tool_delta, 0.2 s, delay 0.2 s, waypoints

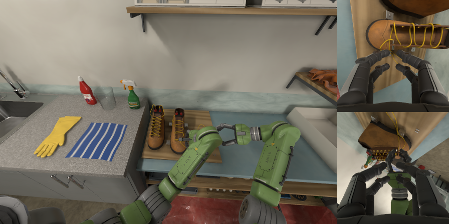R 238 508 394, -79 50 34, -1 56 -83, 19, tips 18 -20 146, 18 15 146, -18 15 146, -18 -15 146. L 123 603 432, -13 82 55, 1 -56 83, 14, tips 19 15 146, 18 -15 147, -18 -15 147, -18 15 146. Base. Camera 727, 0 67 74, 100 0 0

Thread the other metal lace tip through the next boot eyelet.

R500500501500500500488t500505499i500496499m500496499r500504499 L499500529500500499499t500499500i500500500m500500500r500499500 B499499500
